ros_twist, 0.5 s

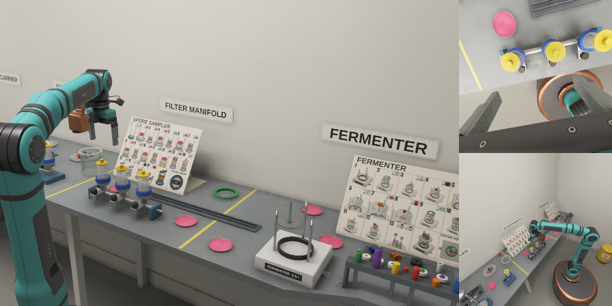R 407 355 286, 3 2 -100, 34 -94 0, 110. Base. Camera -167 -1050 745, 62 72 -33, 76 -64 3

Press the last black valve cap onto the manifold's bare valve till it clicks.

twist: {linear: {x: 0.002, y: -0.005, z: -0.009}, angular: {x: -0.01, y: 0.02, z: 0.00}}
gripper: {position: 0.110}
cmd_vel: {linear: {x: 0.000, y: 0.000}, angular: {z: 0.000}}
